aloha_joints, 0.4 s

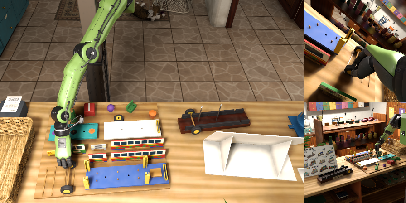R joints -52 53 19 22 125, -147 -766 62, -1 -1 -100, 7 -100 0, 11, tips 15 35 125, 21 61 125, 4 61 126, -12 55 122. Torso joints 866. Base. Camera 155 -1470 1172, 5 70 -72, 100 -3 4
[-0.911, 0.922, 0.331, 0.378, 2.190, 0.11, 0.015, 0.035, 0.125, 0.021, 0.061, 0.125, 0.004, 0.061, 0.126, -0.012, 0.055, 0.122, 0.866, 0.000, 0.000, 0.000]

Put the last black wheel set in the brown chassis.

[-0.907, 0.919, 0.328, 0.378, 2.186, 0.00, 0.017, 0.055, 0.117, 0.020, 0.050, 0.122, 0.005, 0.053, 0.123, -0.012, 0.055, 0.122, 0.892, 0.000, 0.000, 0.000]
